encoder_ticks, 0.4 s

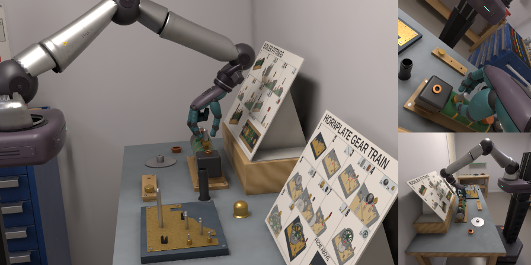R joints -27 63 -25 59 -153 -100 3, 539 150 141, 1 1 -100, -100 0 -1, 21, tips 15 29 124, 23 65 125, 7 65 125, -10 40 66, -22 39 59. Torso joints 814. Base. Camera 416 -1392 584, 6 96 -27, 99 -8 -6
1738,2763,1765,2717,311,916,2081,21,15,29,124,23,65,125,7,65,125,-10,40,66,-22,39,59,814,0,0,2048

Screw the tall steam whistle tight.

1617,2802,1615,2714,279,903,1811,8,15,35,124,23,57,126,7,57,126,-10,40,65,-22,39,59,814,0,0,2048
